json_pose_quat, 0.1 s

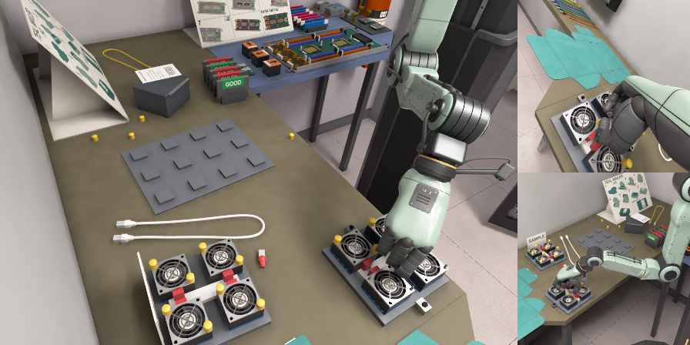R 440 293 52, 0 1 -100, 94 34 0, 6, tips 22 39 124, 24 75 130, 8 52 89, -13 48 80. Base. Camera 889 398 594, -48 -55 -69, -79 61 5
{"arm": {"position": [0.440, 0.293, 0.052], "rotation": [0.004, -0.572, -0.820, -0.004], "gripper": 0.006, "thumb": [0.022, 0.039, 0.124], "index": [0.024, 0.075, 0.130], "middle": [0.008, 0.052, 0.089], "ring": [-0.013, 0.048, 0.080]}, "base": [0.000, 0.000, 0.000]}

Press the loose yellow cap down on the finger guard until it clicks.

{"arm": {"position": [0.443, 0.292, 0.051], "rotation": [0.002, -0.573, -0.819, 0.000], "gripper": 0.010, "thumb": [0.023, 0.035, 0.132], "ring": [-0.013, 0.049, 0.080]}}
